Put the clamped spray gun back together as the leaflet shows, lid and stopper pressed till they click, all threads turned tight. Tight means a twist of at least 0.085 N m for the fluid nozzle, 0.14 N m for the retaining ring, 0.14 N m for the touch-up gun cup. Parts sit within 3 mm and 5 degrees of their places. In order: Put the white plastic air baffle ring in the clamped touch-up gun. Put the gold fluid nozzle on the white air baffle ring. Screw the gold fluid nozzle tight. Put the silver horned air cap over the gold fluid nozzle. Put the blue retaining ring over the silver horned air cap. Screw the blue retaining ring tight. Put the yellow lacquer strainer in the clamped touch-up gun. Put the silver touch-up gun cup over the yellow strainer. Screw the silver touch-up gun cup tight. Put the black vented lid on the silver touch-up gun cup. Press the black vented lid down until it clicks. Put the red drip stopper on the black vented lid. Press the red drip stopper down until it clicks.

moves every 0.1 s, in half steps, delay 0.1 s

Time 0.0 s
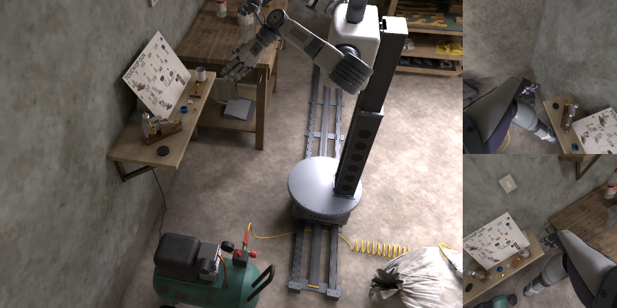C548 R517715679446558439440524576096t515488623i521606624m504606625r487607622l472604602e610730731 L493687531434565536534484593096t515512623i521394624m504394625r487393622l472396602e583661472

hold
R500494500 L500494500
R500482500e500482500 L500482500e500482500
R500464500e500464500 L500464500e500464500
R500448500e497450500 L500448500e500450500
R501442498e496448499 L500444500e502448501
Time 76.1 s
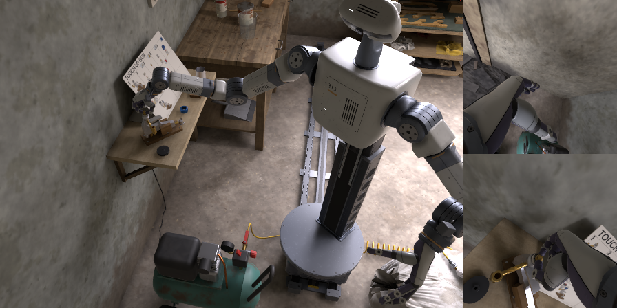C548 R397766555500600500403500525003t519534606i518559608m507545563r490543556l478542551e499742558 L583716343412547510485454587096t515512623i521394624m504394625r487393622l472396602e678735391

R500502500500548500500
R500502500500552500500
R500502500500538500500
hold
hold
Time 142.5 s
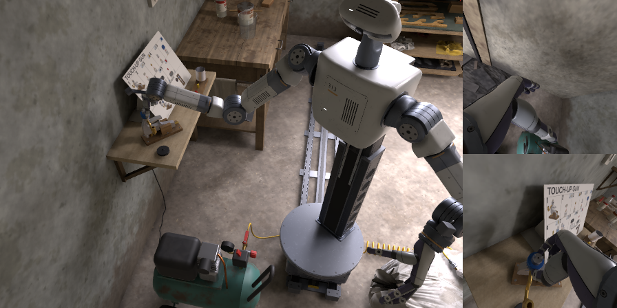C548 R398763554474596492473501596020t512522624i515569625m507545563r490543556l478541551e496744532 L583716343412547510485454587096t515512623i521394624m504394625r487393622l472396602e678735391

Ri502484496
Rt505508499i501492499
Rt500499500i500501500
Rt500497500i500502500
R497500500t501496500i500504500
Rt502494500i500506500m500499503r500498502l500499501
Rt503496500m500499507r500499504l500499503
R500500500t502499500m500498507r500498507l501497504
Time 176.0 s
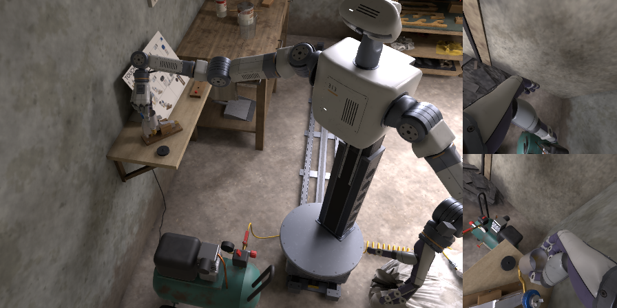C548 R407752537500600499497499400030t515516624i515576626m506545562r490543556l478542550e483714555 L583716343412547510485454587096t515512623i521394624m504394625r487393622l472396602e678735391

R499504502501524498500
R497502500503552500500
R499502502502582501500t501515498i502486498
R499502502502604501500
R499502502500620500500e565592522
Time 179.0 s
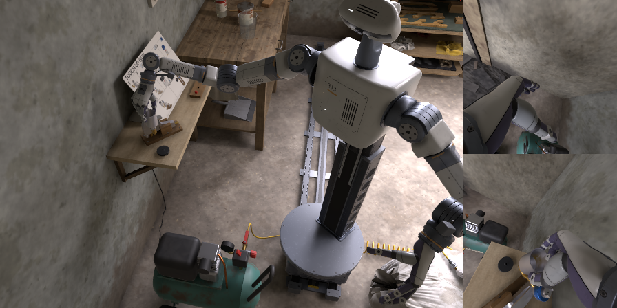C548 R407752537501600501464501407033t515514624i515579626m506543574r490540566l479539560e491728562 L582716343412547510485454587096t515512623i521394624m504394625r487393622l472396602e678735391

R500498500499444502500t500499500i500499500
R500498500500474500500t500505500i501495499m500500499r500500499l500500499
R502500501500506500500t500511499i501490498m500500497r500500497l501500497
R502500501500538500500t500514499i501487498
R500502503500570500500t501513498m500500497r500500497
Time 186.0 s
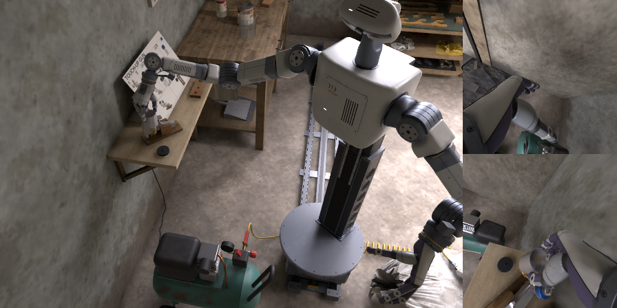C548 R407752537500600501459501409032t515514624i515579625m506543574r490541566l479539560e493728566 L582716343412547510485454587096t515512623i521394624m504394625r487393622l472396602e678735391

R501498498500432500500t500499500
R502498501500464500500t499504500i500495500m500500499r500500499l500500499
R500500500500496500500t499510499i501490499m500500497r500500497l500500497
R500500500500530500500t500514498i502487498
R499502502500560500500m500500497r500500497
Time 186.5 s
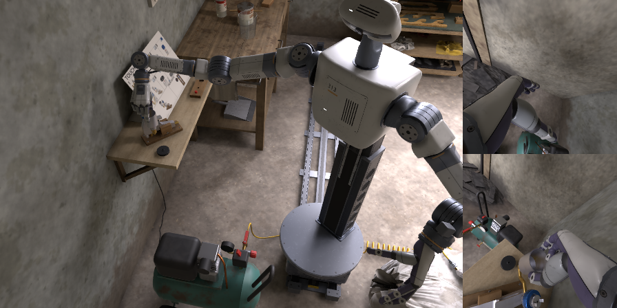C548 R407752537500600500494500400031t515514624i515577625m506543573r490541564l479539558e483714558 L582716343412547510485454587096t515512623i521394624m504394625r487393622l472396602e678735391

R499502502500588500500t501515498i501487498m500500497r500500497l501500498e560586550
R499500502500606500500m500500497l501501498
R500500500500620500500t502514498m500500497r500500497l501501498
R500500500500626500500m500500497r500500497l500500498e553564516
R500500500500630500500
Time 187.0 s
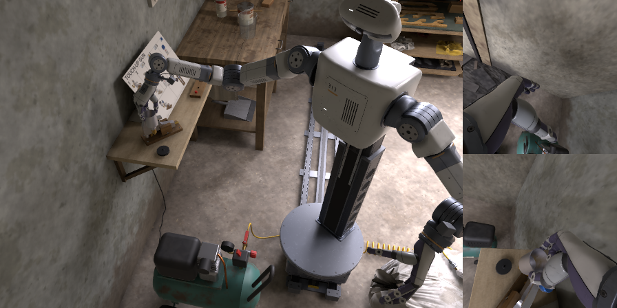C548 R407752537500600500424501435030t515515624i515577625m506544568r491541560l479540555e496732568 L583716343412547510485454587096t515512623i521394624m504394625r487393622l472396602e678735391

R500500500500632500500m500500497r499501497l500500498
R500500500500630500500
R500500500500632500500m500500497l500501498
R499502502500632500500
R499500502503628500500t501510499i500490499m500501499r500501499
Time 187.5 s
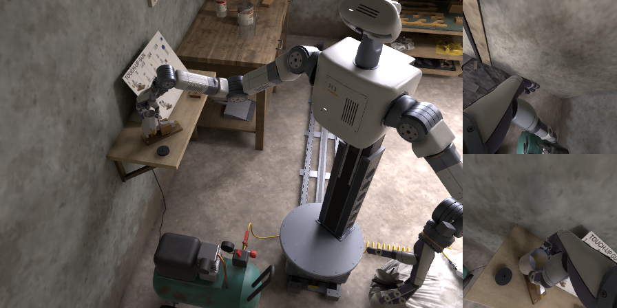C548 R407752537500600499407500537030t516515624i515577625m506544564r490541557l478541552e499741560 L582716343412547510485454587096t515512623i521394624m504394625r487393622l472396602e678735391

R500500500503608500500t500504500i500497500m500500501r500501500
R500500500501580498500t500499500i500502500r500500501l500499501
R500500500501546498500t500497500i500504500r500499501
R500500500501516498500t501496500i501505500
R500500500501480498500i500504500
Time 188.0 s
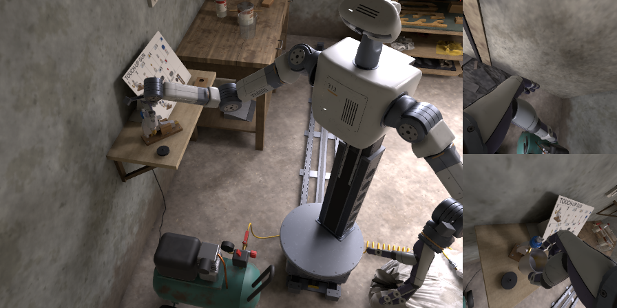C548 R407752537499600500452500588034t515512624i515579625m506544565r490541558l478540553e491737542 L582716343412547510485454587096t515512623i521394624m504394625r487393622l472396602e678735391

R499500502498448499500t500498500i500503500m500500503r500500502l501500502
R499500502498412499500m500500506l501499502
R499502502500386500500m500500506r500501504l501499505
R500500500500372500500m500500506r500500504
R500500500500368500500m500500504r500500504
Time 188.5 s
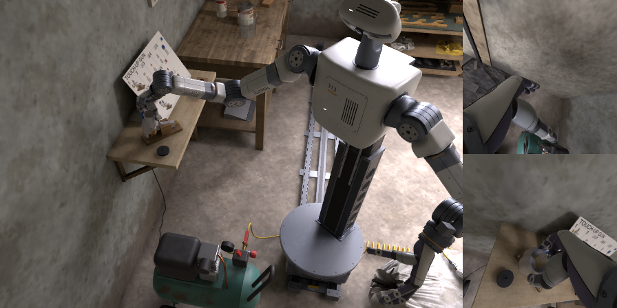C548 R407752537501600500411500545038t515510624i515583625m506543570r490541561l479539556e496741553 L582716343412547510485454587096t515512623i521394624m504394625r487393622l472396602e678735391

R500498500499368502500l500500502
R498498499497370500500r500500502
R498498499497370500500m500500501r500500502l500500501
R498498499497370500500t500505500i500495500r500499502l500500501
R501500498497374500500
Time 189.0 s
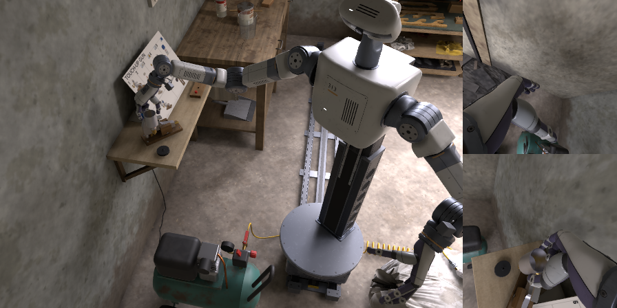C548 R407752537501600501419501442038t515510624i515583625m506543574r490541565l479539559e499735569 L583716343412547510485454587096t515512623i521394624m504394625r487393622l472396602e678735391

R500498497497380500500t500505500i500495500
R500498497497398500500t500504500i500495500
R500498500497416500500t500499500i501500500
R502498501500448500500t500504500i501496500m500500499
R502498501500476500500t500509499i501491499m500500497r500500497l501501498
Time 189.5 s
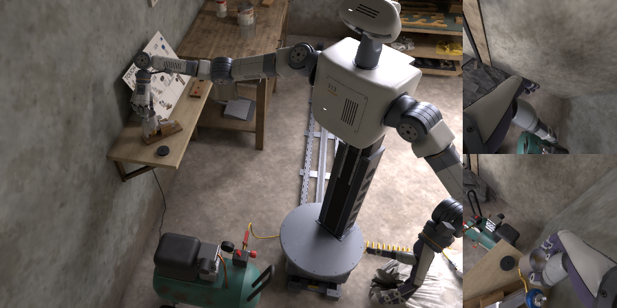C548 R407752537500600499491499400032t516513624i515578625m506543574r490540566l478539560e486717561 L582716343412547510485454587096t515512623i521394624m504394625r487393622l472396602e678735391

Rt500514498i501487498
Rm500500497r500500497l501501497
R500500500t500514498i501486498m500500497r500500497l501500497
Rm500500497r500500497
Rm500500497r500500497l500500498
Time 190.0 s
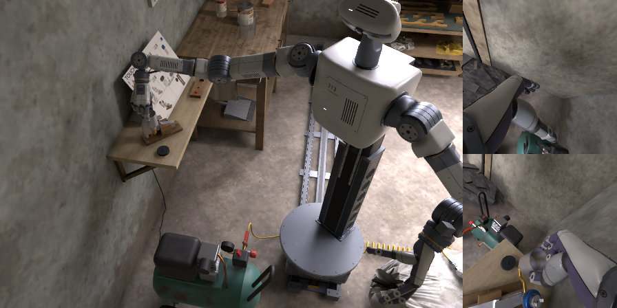C548 R407752537500600500497500400030t516516624i515577625m506543570r490540562l479540556e483714558 L582716343412547510485454587096t515512623i521394624m504394625r487393622l472396602e678735391

R500500500502506501500m500500497r500500497l500500498
R500500500502528501500
R499500502500556500500m500500497r500501497l500501498
R499500502500584500500e558578554
R499500502500604500500
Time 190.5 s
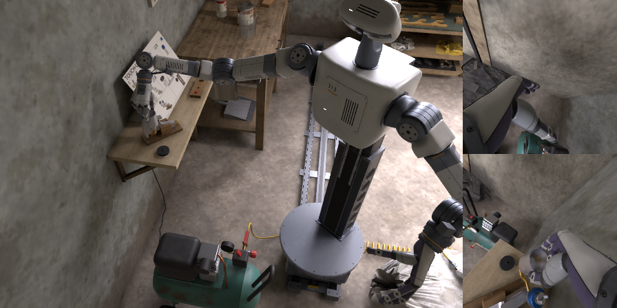C548 R407752537500600500473500404030t515515624i515577625m506543566r490540558l479540553e487719562 L582716343412547510485454587096t515512623i521394624m504394625r487393622l472396602e678735391

R499502502500616500500m500501498r499501499l500501498
R499500502500620500500e553558523
R500500500500626500500
R500502500500630500500m500501499r500502499
R499502502500630500500
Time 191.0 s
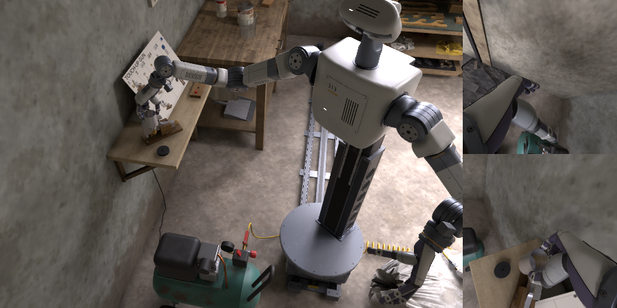C548 R407752537500600500405501469030t515515624i515577625m506544563r490541557l478541551e500735570 L583716343412547510485454587096t515512623i521394624m504394625r487393622l472396602e678735391

R499500502500630500500
R499500502502632501500
R499500502502630501500t500511498i501488498
R500500503502612501500t500505500i500495500
R502500501501588498500t501500500i500501500
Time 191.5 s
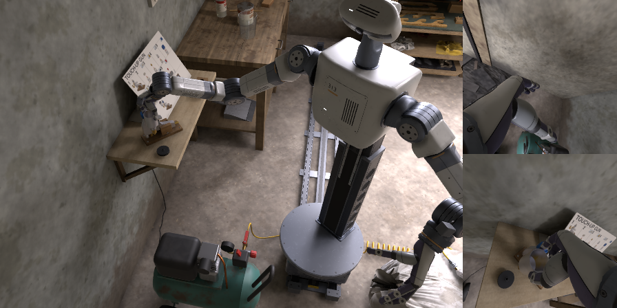C548 R407752537499600500427500569031t515515624i515576625m506545563r490543556l478541551e496739554 L582716343412547510485454587096t515512623i521394624m504394625r487393622l472396602e678735391

R502500501501552498500t501498500i500503500
Rt501496500i500505500
R499500502500486500500t500495500i500506500m500499504r500498504l500500502
R499500502500456500500t500497500m500498507r500499503l500499503
R499500502500420500500i500502500m500499508r500498507l501498506
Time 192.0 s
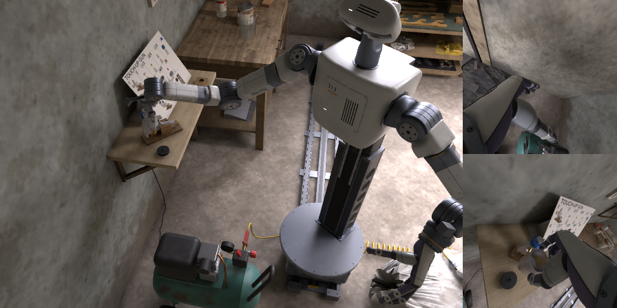C548 R407752537500600500446500584039t515510624i515583626m506545565r490542558l478541552e491736545 L582716343412547510485454587096t515512623i521394624m504394625r487393622l472396602e678735391

R500502500501390498500t500501500m500499507l500499503
R499500502500374500500m500500505r500500504
R500498500500370500500r500500502l500500502
R500498500497368500500r500500502
R500498497498368499500
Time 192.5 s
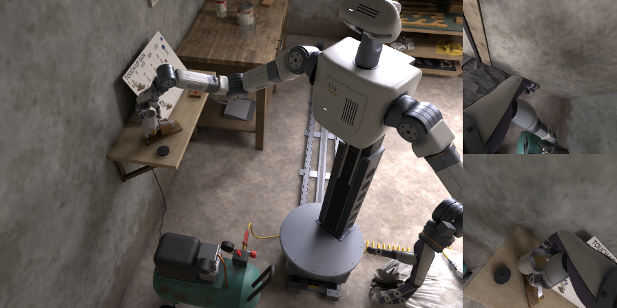C548 R407752537501600501400500508038t515510624i515584626m506543574r490541564l478540557e499739563 L583716343412547510486454587096t515512623i521394624m504394625r487393622l472396602e678735391

R498498499497370500500r500500502l500500502
R498498499497372500500t500502500i500498500l501499502
R498500499497376500500t500505500i500495500
R498498499497382500500
R498498499497394500500t500504500i500495500
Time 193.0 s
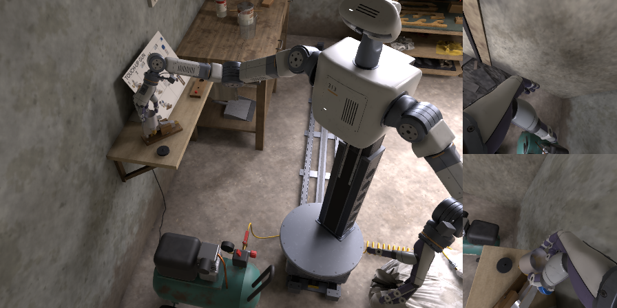C548 R407753537500600501445501416034t515513624i515581626m506543574r490541566l479539559e495729570 L582716343412547510485454587096t515512623i521394624m504394625r487393622l472396602e678735391

R500498500497412500500t500504500i500495500
R501498498500436500500t499499500i500498500
R503500500500466500500t499504500i500496500r500500499
R502500501500500500500t500509499i501491499m500500497r500500497l500501498
R500500503500534500500t500515498i501488498l501500497
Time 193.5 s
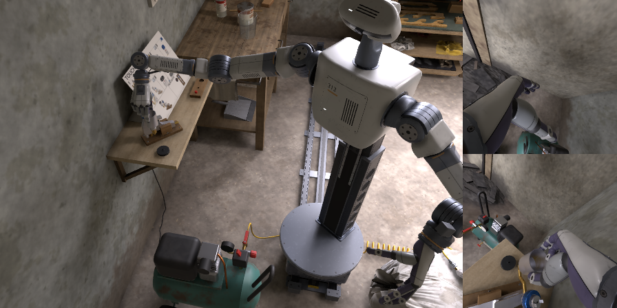C548 R407752537500600500497500400032t515514625i515577626m506543574r490541566l479539559e483713558 L582716343412547510485454587096t515512623i521394624m504394625r487393622l472396602e678735391

R499500502502562501500m500500497r500500497
R499500502502586501500t501515498i501486498m500500497r500500497l501500497e559574559
R499500502500602500500m500500497r500500497
R499500502500614500500m500500497r500500497l500500498
R499500502500620500500m500500497r500500497l500500498e550554523
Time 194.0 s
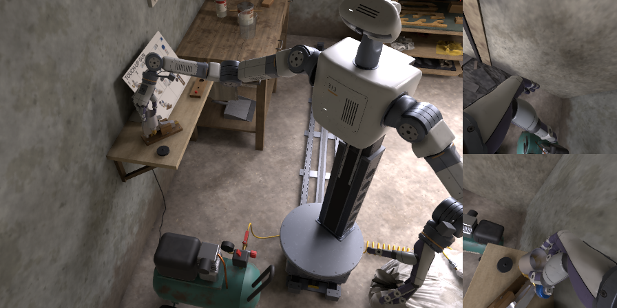C548 R407752537500600501439501420029t515516624i515577626m506544569r490541561l479539555e494727569 L583716343412547510485454587096t515512623i521394624m504394625r487393622l472396602e678735391

R500500500499624502500
R499500502499626502500m500500497r500501497l500501498
R499500502500628500500
R499500502500628500500
R499502502500630500500m500501498r499501499l500501499
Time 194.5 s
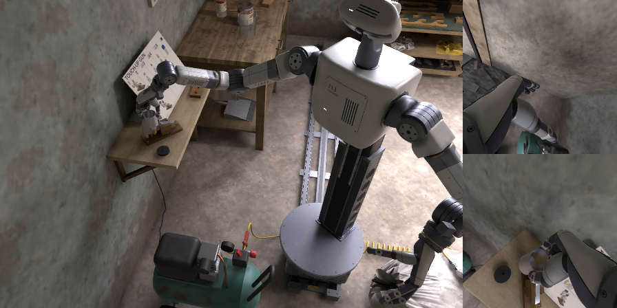C548 R407752537500600500401500511030t515516624i515577626m506544565r490541557l479540552e500737568 L583716343412547510485454587096t515512623i521394624m504394625r487393622l472396602e678735391

R499500502502632501500t501512498i501488498
R499500502503614500500t500505500i500495500m500501500r500500499
R500500500503586500500t500499500i500501500m500499501r501499500l500499501
R502500501501550498500t500498500i500503500
R502500501t501496500i500505500
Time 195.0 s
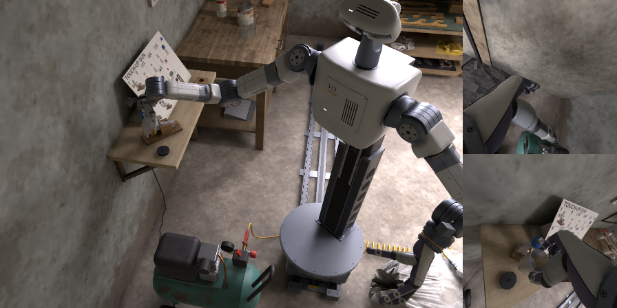C548 R407752537500600500448500585032t514514625i515578626m506544564r491541557l478540552e492736548 L582716343412547510485454587096t515512623i521394624m504394625r487393622l472396602e678735391

R500500503500486500500t501495500i500507500m500500504r500499502l500500502
R499500502500456500500t500497500i500505500m500500506r499501505
R499502502500420500500t500499500i500502500m500500506r499500505l501499505
R499500502500392500500m500500506
R500500500500374500500r500500502l500500503
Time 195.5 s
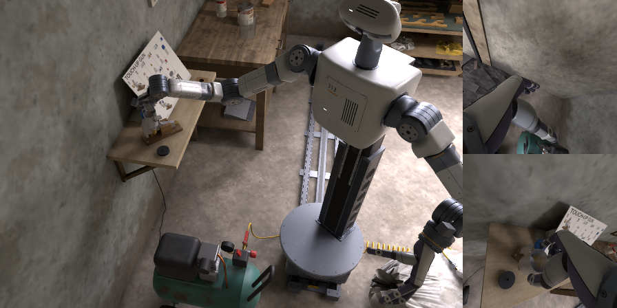C548 R407753537500600500425500566039t515510624i515584626m506543570r490541562l479539556e494737552 L582716343412547510485454587096t515512623i521394624m504394625r487393622l472396602e678735391

R500498500498368499500m500500503r500500502l500500502
R500500500498368499500r500500502l500500502
R498500499497368500500r500500502
R498500499497370500500r500500502
R498498499497374500500t500502500i500499500r500499502
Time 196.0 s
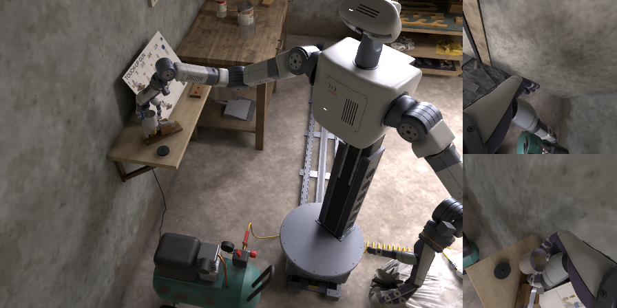C548 R407753537501600501407501464039t515510624i515584626m506543574r490541565l478539559e500735571 L583716343412547510485454587096t515512623i521394624m504394625r487393622l472396602e678735391

R498498499497380500500t500504500i500497500
R498498499497386500500t500504500
R500498500497394500500t500504500i500496500
R500498500499412502500t500504500i500495500
R501498498500434500500i500495500
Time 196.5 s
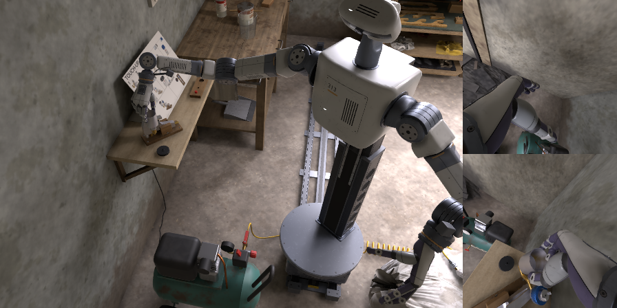C548 R407753537500600500475500403033t515514625i515580626m506543574r490540566l479539559e490721566 L582716343412547510485454587096t515512623i521394624m504394625r487393622l472396602e678735391

R501500498500464500500t500499500i501494500
Rt500503499i501495499r500500499
Rt500510499i501491499m500500498r500500497l500501498
Rt500515498i501488498m500500497l501500497
Rm500500497r500500497l501501497
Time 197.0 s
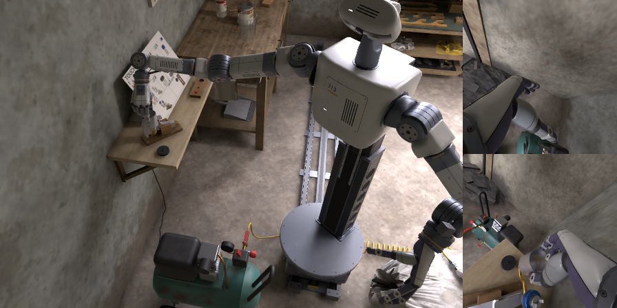C548 R407753537500600500497500400031t515515624i515577626m506543573r490540565l478539558e483713558 L582716343412547510485454587096t515512623i521394624m504394625r487393622l472396602e678735391

Rt501514498i502486498m500500497r500500497l501501498
R500498500502502501500m500500497r500500497l501501498
R500500500502520501500m500500497r500500497l500500498
R502498501500544500500m500500497r500500497l500500498
R500498503500574500500
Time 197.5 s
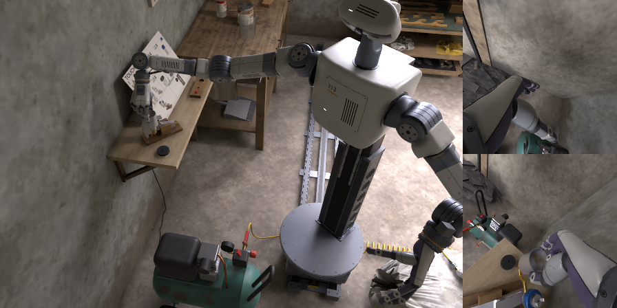C548 R407753537500600501490501401030t515515624i515577626m506543568r490540560l479540555e484714560 L582716343412547510485454587096t515512623i521394624m504394625r487393622l472396602e678735391

R500500503500594500500m500500497r500501497l500501498e562568564
R502500501500608500500e564570551
R502500501499616502500e555572522
R502500501499624502500t502514498m500501498r500501499l500501498
R500500500500628500500e526550481
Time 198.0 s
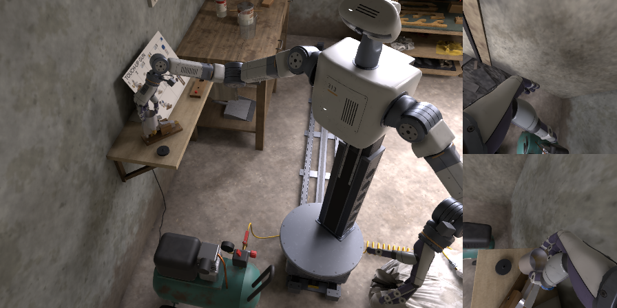C548 R407753537500600500420500440030t514516624i515577626m506543565r490541557l479541552e498730572 L582716343412547510485454587096t515512623i521394624m504394625r487393622l472396602e678735391

R500500500500632500500
R500500500500632500500m500501499r499501499
R500500500502632501500
R500500500500630500500
R498498499500622500500t501508499i500492499
